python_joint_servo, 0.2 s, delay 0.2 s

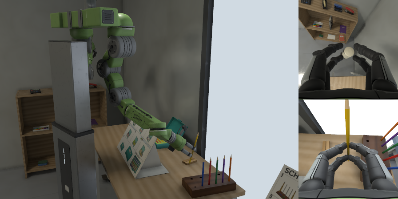R joints 90 -45 66 55 78 -82 23, 271 -514 906, 76 -22 -61, -29 -96 -2, 2, tips 19 -9 147, 18 9 147, -18 5 146, -18 -6 145. L joints 54 -2 70 86 129 135 -120, 379 621 1323, 42 61 -67, 90 -35 25, 25, tips 18 21 147, 18 -20 147, -18 -20 147, -18 20 147. Torso joints 844. Base. Camera -743 -1280 1489, 66 71 -24, 73 -68 0
right.servo_j([1.571, -0.791, 1.157, 0.967, 1.358, -1.430, 0.409])
right.gripper.move(0.002)
right.move_thumb(0.019, -0.009, 0.147)
right.move_index(0.018, 0.009, 0.147)
right.move_middle(-0.018, 0.005, 0.146)
right.move_ring(-0.018, -0.006, 0.145)
left.servo_j([0.950, -0.026, 1.221, 1.493, 2.252, 2.352, -2.101])
left.gripper.move(0.025)
left.move_thumb(0.018, 0.021, 0.147)
left.move_index(0.018, -0.020, 0.147)
left.move_middle(-0.018, -0.020, 0.147)
left.move_ring(-0.018, 0.020, 0.147)
torso.move(0.844)
base.move(0.000, 0.000, 0.000)

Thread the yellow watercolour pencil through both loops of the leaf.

right.servo_j([1.361, -0.777, 1.211, 0.938, 1.280, -1.574, 0.507])
right.gripper.move(0.000)
right.move_thumb(0.019, 0.002, 0.142)
right.move_index(0.018, -0.007, 0.140)
right.move_middle(-0.018, -0.008, 0.140)
right.move_ring(-0.018, 0.006, 0.140)
left.move_index(0.018, -0.021, 0.147)
left.move_middle(-0.018, -0.021, 0.147)
left.move_ring(-0.018, 0.021, 0.147)
